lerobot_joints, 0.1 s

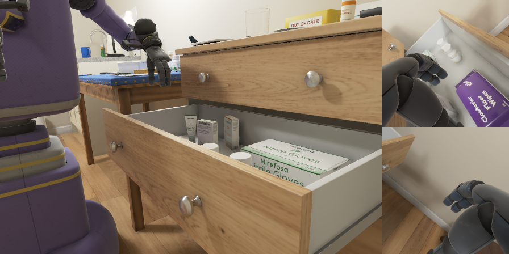R joints 96 10 -98 97 -135 83 -87, 551 22 285, 0 0 -100, 100 0 0, 83, tips 17 -11 104, 26 92 107, 7 92 107. L joints -43 42 39 142 45 -59 16, 322 415 233, 0 0 -100, -100 0 0, 83, tips 17 11 104, 26 -92 107, 7 -92 107. Torso joints 212. Camera 1064 61 279, -82 52 -24, 55 84 -6
{"right_j1.pos": 95.8, "right_j2.pos": 9.9, "right_j3.pos": -97.6, "right_j4.pos": 97.3, "right_j5.pos": -135.2, "right_j6.pos": 82.8, "right_j7.pos": -86.5, "right_grip.pos": 100, "right_thumb_x.pos": 16.7, "right_thumb_y.pos": -10.8, "right_thumb_z.pos": 104.2, "right_index_x.pos": 26.3, "right_index_y.pos": 91.7, "right_index_z.pos": 106.6, "right_middle_x.pos": 7.2, "right_middle_y.pos": 91.7, "right_middle_z.pos": 106.6, "left_j1.pos": -42.9, "left_j2.pos": 42.0, "left_j3.pos": 38.9, "left_j4.pos": 141.8, "left_j5.pos": 45.0, "left_j6.pos": -58.9, "left_j7.pos": 16.1, "left_grip.pos": 100, "left_thumb_x.pos": 16.8, "left_thumb_y.pos": 10.8, "left_thumb_z.pos": 104.2, "left_index_x.pos": 26.3, "left_index_y.pos": -91.8, "left_index_z.pos": 106.6, "left_middle_x.pos": 7.2, "left_middle_y.pos": -91.8, "left_middle_z.pos": 106.6, "t1.pos": 212.0}

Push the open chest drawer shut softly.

{"right_j1.pos": 95.8, "right_j2.pos": 9.9, "right_j3.pos": -97.7, "right_j4.pos": 97.3, "right_j5.pos": -135.1, "right_j6.pos": 82.8, "right_j7.pos": -86.6, "right_grip.pos": 100, "right_thumb_x.pos": 16.7, "right_thumb_y.pos": -10.8, "right_thumb_z.pos": 104.2, "right_index_x.pos": 26.3, "right_index_y.pos": 91.7, "right_index_z.pos": 106.6, "right_middle_x.pos": 7.2, "right_middle_y.pos": 91.7, "right_middle_z.pos": 106.6, "left_j1.pos": -42.9, "left_j2.pos": 42.1, "left_j3.pos": 39.0, "left_j4.pos": 141.9, "left_j5.pos": 45.1, "left_j6.pos": -59.0, "left_j7.pos": 16.2, "left_grip.pos": 100, "left_thumb_x.pos": 16.8, "left_thumb_y.pos": 10.8, "left_thumb_z.pos": 104.2, "left_index_x.pos": 26.3, "left_index_y.pos": -91.8, "left_index_z.pos": 106.6, "left_middle_x.pos": 7.2, "left_middle_y.pos": -91.8, "left_middle_z.pos": 106.6, "t1.pos": 212.0}
